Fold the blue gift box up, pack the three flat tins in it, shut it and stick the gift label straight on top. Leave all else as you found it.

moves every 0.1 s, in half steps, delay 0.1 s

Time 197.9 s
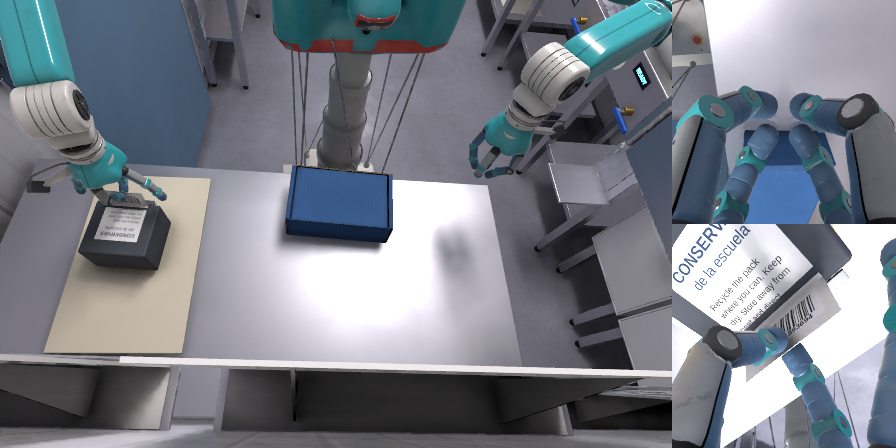C563 R413651345500600500505500600000t500497620i573500623m500508624r428500623e399569411 L585641360491599489574499433015t500514623i515500623m500486623r486500623e647578409

Rt500507496m500498499
Rt500508495m500495498
Rt500508495m500493497
Rm500490495
Rt500504497m500487493
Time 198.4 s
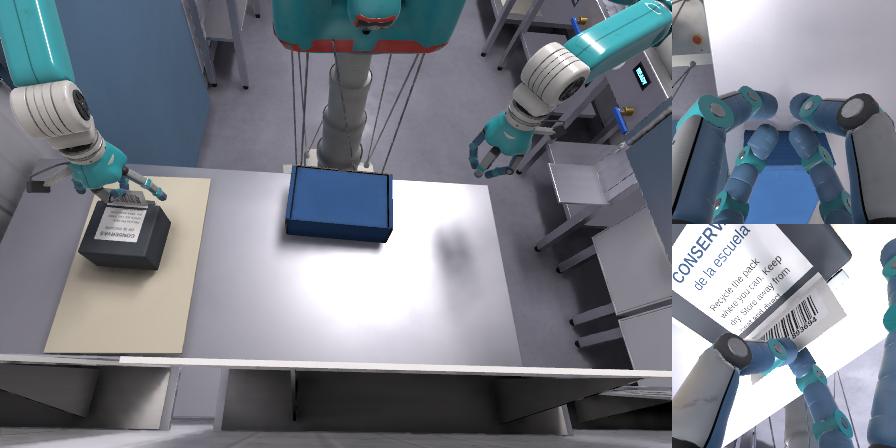C563 R413651345500600500505500600000t500502618i573500623m500510625r428500623e399569411 L585641361491599489574499433015t500514623i515500623m500486623r486500623e647578409

Rt500502498m500485492
hold
hold
hold
R499482492
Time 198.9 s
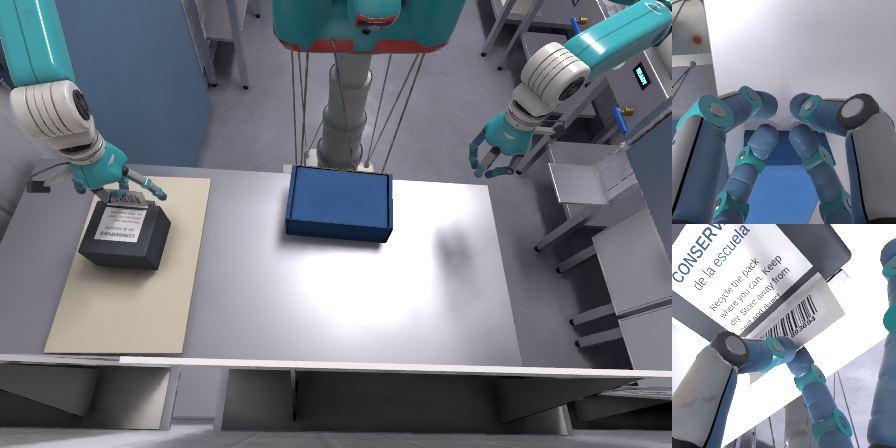C563 R413651345500600501505499600000t500500619i573500623m500508624r428500623e399569411 L585641361491599489574499433015t500514623i515500623m500486623r486500623e647578409

R499464483
R498458477
R498460475t500502499m500497498
R499458470m500497498
R499456467t500503498m500496497
